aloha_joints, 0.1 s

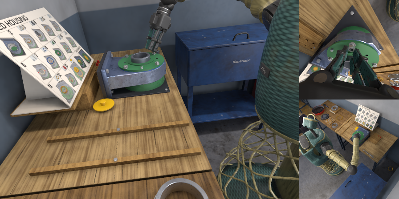R joints 146 76 41 134 -84 -56 13, 591 -290 999, 39 33 -86, -65 76 -1, 16. Torso joints 564. Base. Camera 481 559 1266, 14 -82 -55, -99 -11 -9
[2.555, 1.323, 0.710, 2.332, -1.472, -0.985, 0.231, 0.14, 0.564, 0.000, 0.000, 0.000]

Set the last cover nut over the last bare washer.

[2.557, 1.319, 0.700, 2.344, -1.517, -0.984, 0.315, 0.09, 0.563, 0.000, 0.000, 0.000]
